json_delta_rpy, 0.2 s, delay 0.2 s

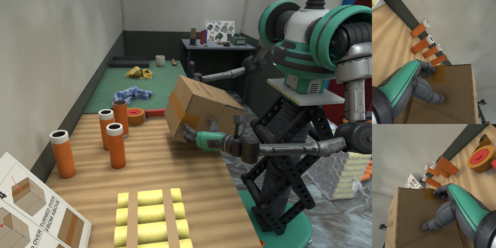R 457 -135 180, -2 100 -1, 97 2 -22, 89, tips 14 -5 124, 21 98 126, 4 99 126, -13 99 122, -28 99 105. L 447 145 184, 4 -100 0, -97 -3 22, 75, tips 15 -4 126, 21 -94 126, 4 -94 125, -12 -99 122, -27 -96 107. Base. Camera 641 912 599, -16 -87 -47, -99 17 4

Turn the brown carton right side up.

{"right": {"position": {"x": 0.5, "y": -0.3, "z": -0.2}, "rotation": {"roll": 0.3, "pitch": 0.6, "yaw": -0.1}, "grip": 0.91}, "left": {"position": {"x": -0.2, "y": -0.3, "z": 0.6}, "rotation": {"roll": 0.3, "pitch": 1.1, "yaw": -0.1}, "grip": 0.87, "index": {"index_x": 0.0, "index_y": -1.2, "index_z": -0.3}}}
